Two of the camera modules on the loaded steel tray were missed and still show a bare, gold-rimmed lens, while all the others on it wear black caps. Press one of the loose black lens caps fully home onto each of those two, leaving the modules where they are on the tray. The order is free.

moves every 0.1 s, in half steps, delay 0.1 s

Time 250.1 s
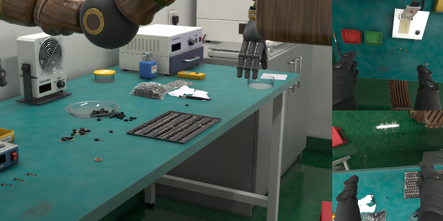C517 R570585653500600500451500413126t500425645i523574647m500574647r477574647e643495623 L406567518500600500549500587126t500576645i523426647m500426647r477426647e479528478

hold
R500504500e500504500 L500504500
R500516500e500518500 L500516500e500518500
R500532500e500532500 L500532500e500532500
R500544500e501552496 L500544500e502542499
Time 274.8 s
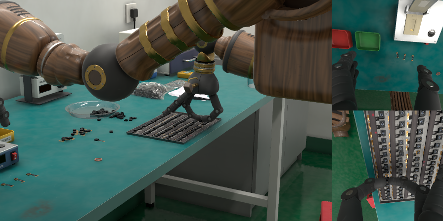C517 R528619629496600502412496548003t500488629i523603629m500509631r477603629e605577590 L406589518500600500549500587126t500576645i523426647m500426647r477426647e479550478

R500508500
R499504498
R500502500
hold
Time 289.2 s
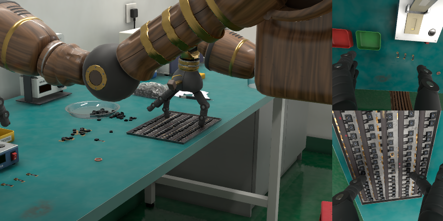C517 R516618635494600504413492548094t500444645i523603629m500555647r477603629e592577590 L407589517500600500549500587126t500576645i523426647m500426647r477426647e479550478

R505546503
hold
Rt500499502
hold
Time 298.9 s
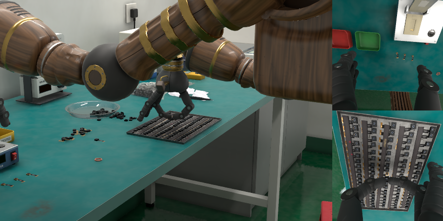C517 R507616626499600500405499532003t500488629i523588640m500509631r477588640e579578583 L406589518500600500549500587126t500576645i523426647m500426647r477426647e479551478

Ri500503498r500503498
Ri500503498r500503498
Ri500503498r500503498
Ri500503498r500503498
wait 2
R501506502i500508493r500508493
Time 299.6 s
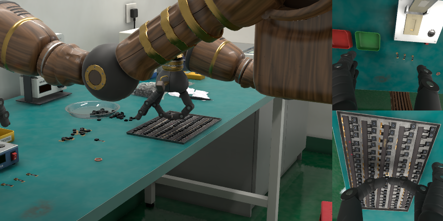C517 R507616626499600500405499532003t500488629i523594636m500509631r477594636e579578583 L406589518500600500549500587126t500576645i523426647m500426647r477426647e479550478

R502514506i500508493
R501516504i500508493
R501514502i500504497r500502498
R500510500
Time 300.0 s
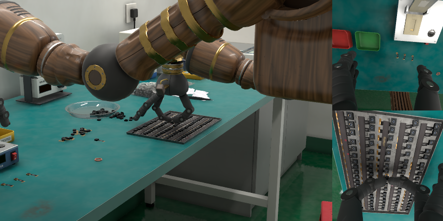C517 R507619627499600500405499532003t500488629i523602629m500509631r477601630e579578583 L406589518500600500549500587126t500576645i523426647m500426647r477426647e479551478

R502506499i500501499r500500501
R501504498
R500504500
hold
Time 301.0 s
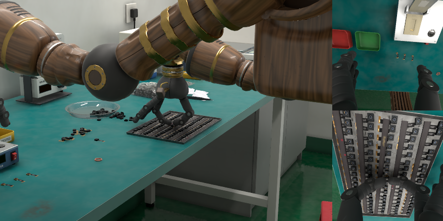C517 R507621627499600500405499532003t500488629i523603628m500509631r477601630e579578583 L406589518500600500549500587126t500576645i523426647m500426647r477426647e479551478

R500502500
R500502500
hold
hold
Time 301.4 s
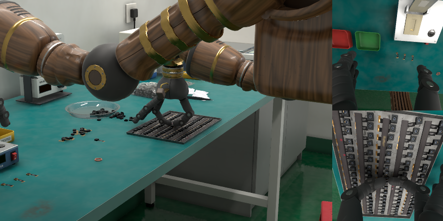C517 R507622627499600500405499532003t500488629i523603628m500509631r477601630e579578583 L406589518500600500549500587126t500576645i523426647m500426647r477426647e479550478

hold
hold
R499502498
hold
hold
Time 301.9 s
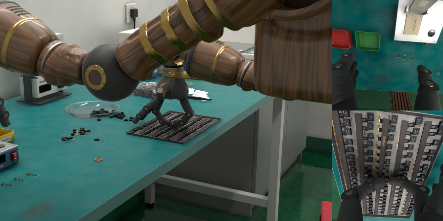C517 R507622627499600500405499532003t500488629i523603628m500509631r477601630e579578583 L406589518500600500549500587126t500576645i523426647m500426647r477426647e479551478

hold
R501502498
R501504498
R502504499
R502504499
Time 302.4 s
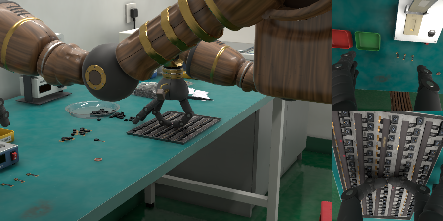C517 R507622627499600500405499532003t500488629i523603628m500509631r477601630e579578582 L406589518500600500549500587126t500576645i523426647m500426647r477426647e479551478

Rr500502498
hold
Rr500502498
hold
R500500500
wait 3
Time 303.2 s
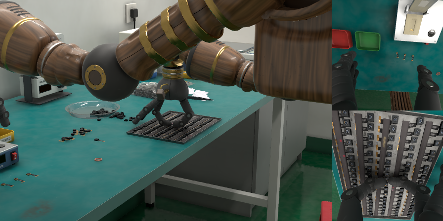C517 R507622627499600500405499532003t500488629i523603628m500509631r477603628e579578582 L406589518500600500549500587126t500576645i523426647m500426647r477426647e479551478

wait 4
Rt500501499m500498499
Rt500499500m500501500
Rt500498500m500502500
Rt500496500m500504500
Rt500495500m500505500
R500498500
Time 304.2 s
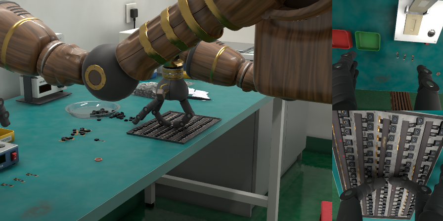C517 R507622627499600500405499532007t500486629i523603628m500511631r477603628e579578582 L406589518500600500549500587126t500576645i523426647m500426647r477426647e479550478

Rt500496500
Rt500499500m500502500
Ri500500501
Rt500501500r500500501
Ri500499501
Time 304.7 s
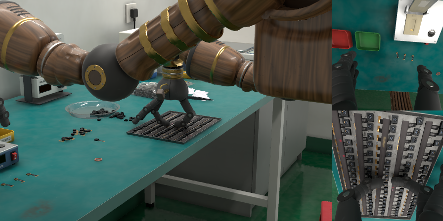C517 R507622627499600500405499532014t500483629i523604628m500514631r477603628e579578582 L406589518500600500549500587126t500576645i523426647m500426647r477426647e479551478

hold
hold
hold
R502490499
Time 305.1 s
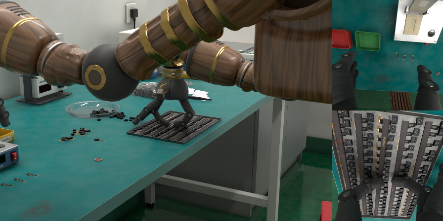C517 R507622627499600500405499532014t500483628i523602629m500515631r477602630e579578582 L406589518500600500549500587126t500576645i523426647m500426647r477426647e479550478

R504482499
R511480501
R523482502500504500500
R540484503501510502500
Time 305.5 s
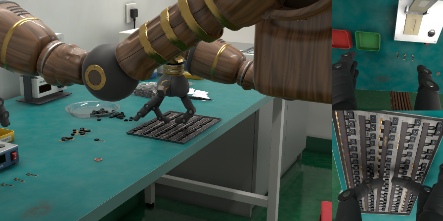C517 R508619627499600500405499532014t500484628i523603629m500515631r477601630e580578583 L406589518500600500549500587126t500576645i523426647m500426647r477426647e479550478

R552488506501514504500
R557492504501516504500
R557498504501516504500
R549502503501512502500
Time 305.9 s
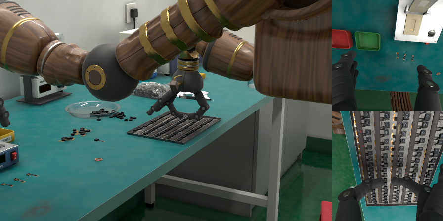C517 R518617628497600501409497541014t500484628i523603629m500515631r477601630e593579587 L406589518500600500549500587126t500576645i523426647m500426647r477426647e479550478

R538506502500510500500
R524510504
R513510502
R506506500500500500500
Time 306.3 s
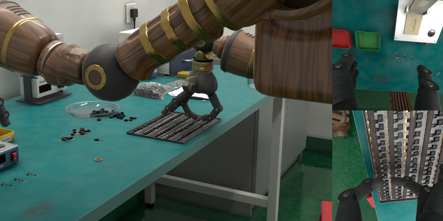C517 R527618629496600502412496548014t500484628i523603629m500515631r477601630e604578589 L406589518500600500548500587126t500576645i523426647m500426647r477426647e479550478

hold
hold
hold
R502506499500498500500
R502512499
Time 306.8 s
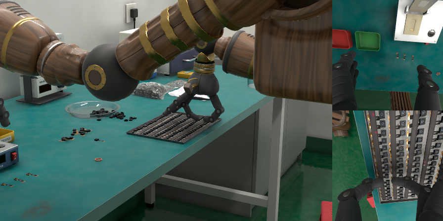C517 R528619629496600502412496548014t500484628i523603629m500515631r477601630e605578589 L406589518500600500549500587126t500576645i523426647m500426647r477426647e479550478

R500512500
R500508500
R500506500
hold
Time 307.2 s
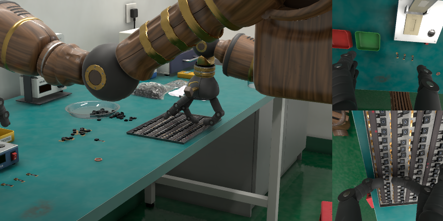C517 R528621629496600502412496547014t500484628i523603629m500515631r477601630e605578588 L406589518500600500549500587126t500576645i523426647m500426647r477426647e479551478

hold
Rt500504501m500496500
Rm500495500
Rt500504501m500495500
Rt500504500m500495500
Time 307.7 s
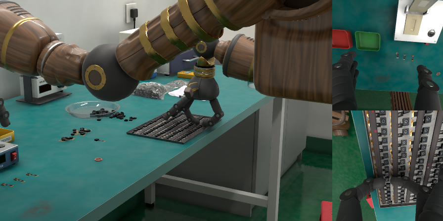C517 R528622629496600502412496547007t500486629i523603629m500512631r477601630e605578588 L406589518500600500549500587126t500576645i523426647m500426647r477426647e479551478

Rt500504500m500495500
Rt500504500m500495500
Rt500500499i500499501m500498499r500501499
R500494500t500501498i500497503m500496497r500499501
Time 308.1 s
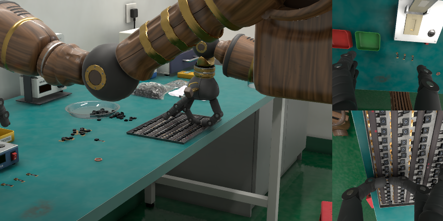C517 R528622629496600502412496547003t500489630i523603629m500509632r477601630e605578588 L406589518500600500549500587126t500576645i523426647m500426647r477426647e479551478

R500486500i500495504r500497502
R500478500t500503498i500494505m500495497r500496503
R502478499i500494505
R502480499i500495504r500494504
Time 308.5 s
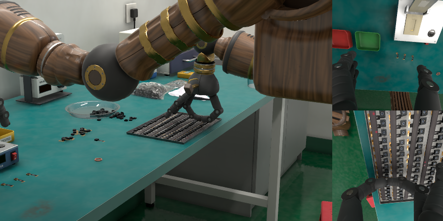C517 R528618629496600502412496547000t500490628i523598633m500505629r477598633e605578589 L406589518500600500549500587126t500576645i523426647m500426647r477426647e479551478

R500486500i500494504r500494504
R500492500i500496503r500495504
Ri500497502r500497502
hold
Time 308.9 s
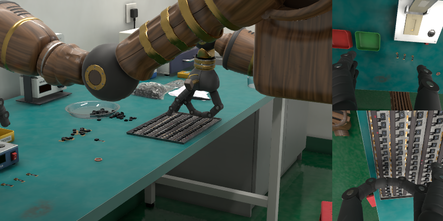C517 R528616629496600502412496547000t500490628i523592637m500505629r477592637e605577591 L406589518500600500549500587126t500576645i523426647m500426647r477426647e479550478

hold
R500500500i500501499m500499500r500501499
R500502500t500499500i500506496m500502500r500506496
R500504500t500497501i500510492m500505501r500509494
R499508498i500510492m500506501r500509493
R499510498r500507494
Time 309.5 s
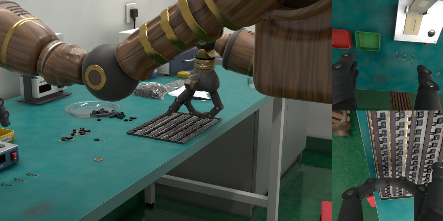C517 R528616629496600502412496547000t500490628i523594636m500506630r477594636e605577590 L406589518500600500549500587126t500576645i523426647m500426647r477426647e479551478

R500512500t500498500r500503497
R500512500r500503498
R500510500
R500506500r500504497
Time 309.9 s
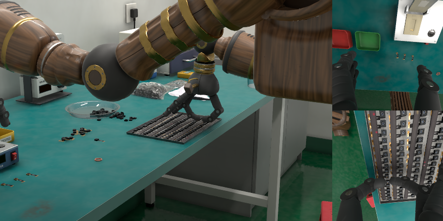C517 R528619629496600502412496547007t500487629i523602629m500511631r477599632e605578589 L406589518500600500549500587126t500576645i523426647m500426647r477426647e479551478

Rr500502498
R499500498
hold
R500500500r500502498
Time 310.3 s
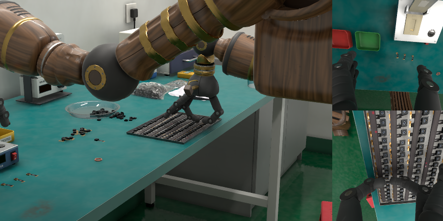C517 R528620629496600502412496547007t500487629i523602629m500512631r477601631e605578589 L406589518500600500549500587126t500576645i523426647m500426647r477426647e479551478

Rr500503497
hold
R502502499
R502504501
R502506501
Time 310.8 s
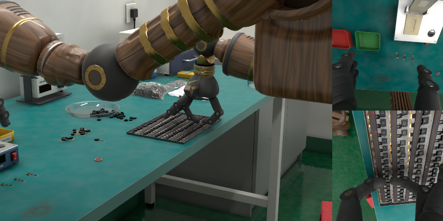C517 R528620629496600502412496547007t500487629i523602629m500512631r477600631e605578589 L406589518500600500549500587126t500576645i523426647m500426647r477426647e479551478

R500504500
R499504498
hold
hold
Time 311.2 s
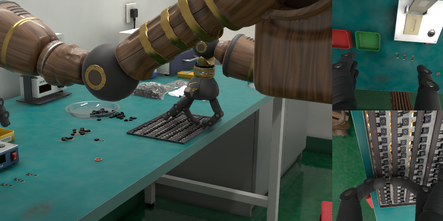C517 R528622629496600502412496547007t500487629i523602629m500512631r477600631e605578588 L406589518500600500549500587126t500576645i523426647m500426647r477426647e479551478

hold
Rt500505500m500495500r500502498
hold
Rm500495500
Rt500500499m500498499
Rt500501498i500497502m500495497r500501499
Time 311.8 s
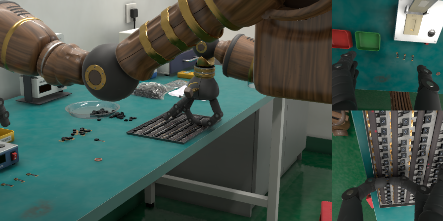C517 R528622629496600502412496547003t500489630i523602629m500510632r477599632e605578588 L406589518500600500549500587126t500576645i523426647m500426647r477426647e479550478

Ri500495504r500499501
Rt500503498i500495504r500498502
R502500499i500496503r500498502
Ri500496503
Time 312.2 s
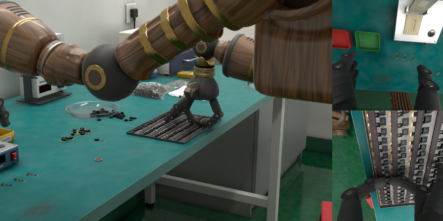C517 R528622629496600502412496547003t500488629i523598632m500509631r477598634e605578588 L406589518500600500549500587126t500576645i523426647m500426647r477426647e479551478

Ri500496503r500498501
R500496500
R500492500i500496503
R500484500
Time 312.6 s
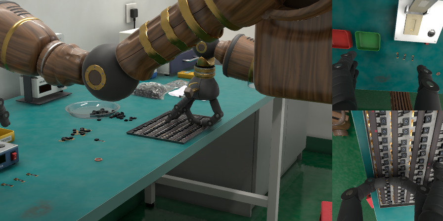C517 R528622629496600502412496547003t500488629i523594636m500509631r477593637e605578588 L406589518500600500549500587126t500576645i523426647m500426647r477426647e479551478

R502478499i500496503r500503497
R500478500
R500480500
R500486500
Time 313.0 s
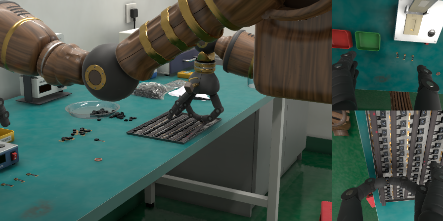C517 R528618629496600502412496547003t500488629i523590638m500509631r477590639e605577590 L406589518500600500549500587126t500576645i523426647m500426647r477426647e479550478

hold
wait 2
Ri500503498r500501499
hold
Ri500503498
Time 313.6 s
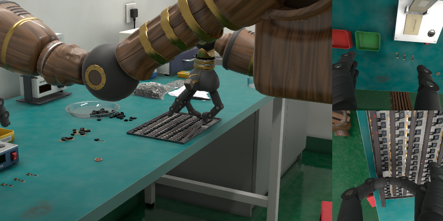C517 R528616629496600502412496547003t500488629i523590639m500509631r477589640e605577591 L406589518500600500549500587126t500576645i523426647m500426647r477426647e479550478

Ri500503498r500501499
Ri500503498r500501499
Ri500503498
Ri500503498r500501499
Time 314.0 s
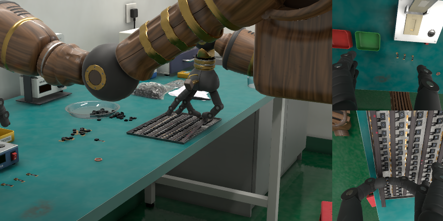C517 R528616629496600502412496547003t500488629i523594636m500509631r477584643e605577591 L406589518500600500549500587126t500576645i523426647m500426647r477426647e479551478

hold
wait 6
Ri500506495r500504498
hold
R500502500i500506495
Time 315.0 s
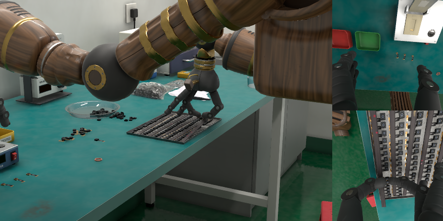C517 R528616629496600502412496547003t500488629i523599633m500509631r477581645e605577590 L406589518500600500549500587126t500576645i523426647m500426647r477426647e479551478

R502504499i500504497r500504498
R502504499r500504498
R500506500i500502498
R499506498
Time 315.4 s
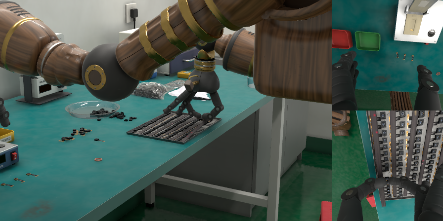C517 R528617629496600502412496547003t500488629i523603629m500509631r477585642e605577590 L406589518500600500549500587126t500576645i523426647m500426647r477426647e479551478

R501506498
R502508499
R500508500
hold
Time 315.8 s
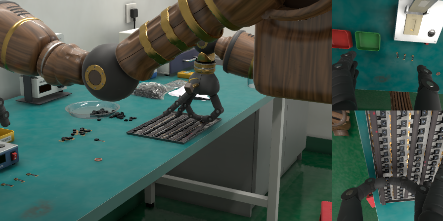C517 R528619629496600502412496547003t500488629i523603629m500509631r477587641e605577590 L406589518500600500549500587126t500576645i523426647m500426647r477426647e479551478

hold
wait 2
Ri500503497r500503497
Rr500504497
Rr500506496
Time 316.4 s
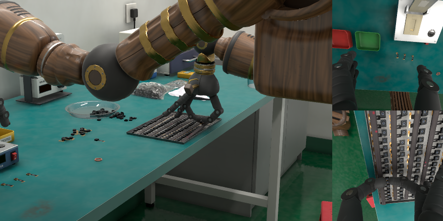C517 R528619629496600502412496547003t500488629i523604628m500509631r477588641e605578589 L406589518500600500549500587126t500576645i523426647m500426647r477426647e479551478

Rr500509494
Rr500507494
Rr500504497
Rr500503497
hold
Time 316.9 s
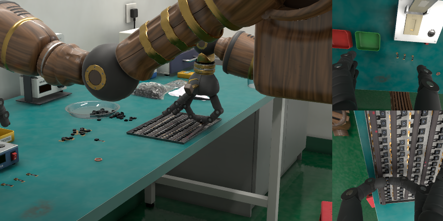C517 R528619629496600502412496547003t500488629i523605627m500509631r477596635e605578589 L406589518500600500549500587126t500576645i523426647m500426647r477426647e479551478

hold
R502502499
hold
R500504500
R500506500
R500506500
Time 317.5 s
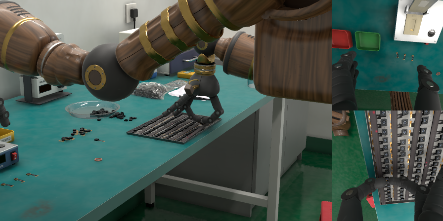C517 R528620629496600502412496547003t500488629i523605627m500509631r477595636e605578589 L406589518500600500549500587126t500576645i523426647m500426647r477426647e479550478

R500504500
hold
hold
Rr500504497
hold
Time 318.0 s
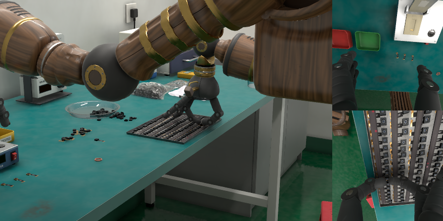C517 R528621629496600502412496547003t500488629i523605627m500509631r477595636e605578589 L406589518500600500549500587126t500576645i523426647m500426647r477426647e479551478

hold
Rr500503497
Rr500503497
Rr500503497
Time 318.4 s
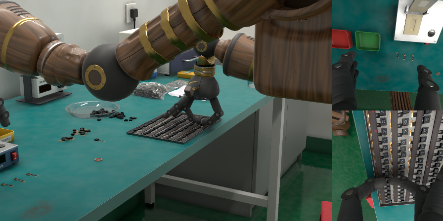C517 R528621629496600502412496547003t500488629i523605627m500509631r477598633e605578589 L406589518500600500549500587126t500576645i523426647m500426647r477426647e479551478

Rr500503497
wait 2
R499502498i500499500r500505495
hold
R500502500
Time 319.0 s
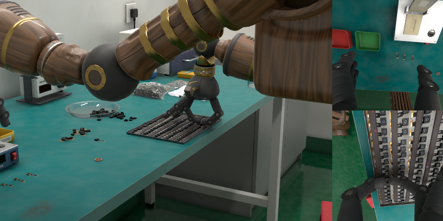C517 R528621629496600502412496547003t500488629i523605627m500509631r477596635e605578589 L406589518500600500549500587126t500576645i523426647m500426647r477426647e479551478

R502502499i500504497
R502502499
R500502500i500504496
R500502500
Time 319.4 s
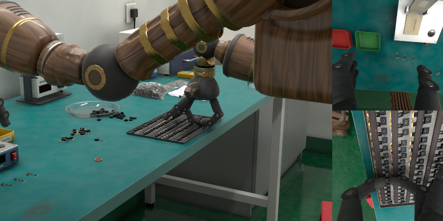C517 R528622629496600502412496547003t500488629i523604628m500509631r477597634e605578588 L406589518500600500549500587126t500576645i523426647m500426647r477426647e479550478

hold
hold
R502504499
hold
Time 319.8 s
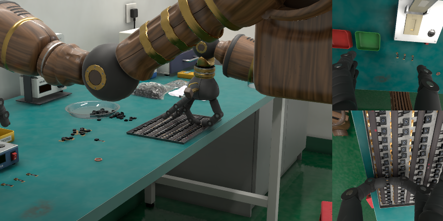C517 R528622629496600502412496547003t500488629i523606626m500509631r477597634e605578588 L406589518500600500549500587126t500576645i523426647m500426647r477426647e479551478

R502506499i500498502
R502508499
hold
hold
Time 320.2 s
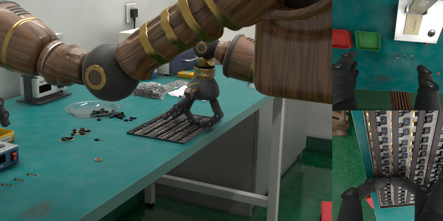C517 R528622629496600502412496547003t500489628i523604627m500510631r477597634e605578588 L406589518500600500549500587126t500576645i523426647m500426647r477426647e479550478

hold
R500500500
hold
Rt500502499
